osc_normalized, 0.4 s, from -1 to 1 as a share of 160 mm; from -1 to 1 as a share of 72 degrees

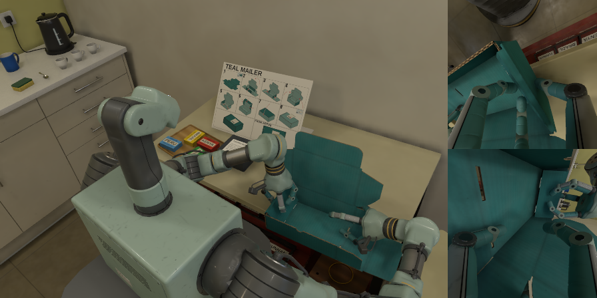R 540 -138 46, 4 90 -44, 38 39 84, 72, tips 0 -38 145, 40 24 146, -40 26 147. L 475 39 53, 2 -16 -99, -14 98 -16, 29, tips 0 31 144, 14 -10 142, -15 -10 142. Base. Camera -177 -408 951, 53 56 -63, 66 -74 -11

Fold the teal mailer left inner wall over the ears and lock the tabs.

[-0.002, 0.002, 0.001, 0.000, 0.000, 0.000, -0.14, 0.000, 0.000, 0.000, 0.000, 0.000, 0.000, 0.000, 0.000, 0.000, -0.003, 0.020, -0.068, 0.027, 0.003, 0.001, 1.00, 0.000, -0.042, -0.003, -0.023, 0.014, 0.014, 0.022, 0.014, 0.011, 0.000, 0.000, 0.000]
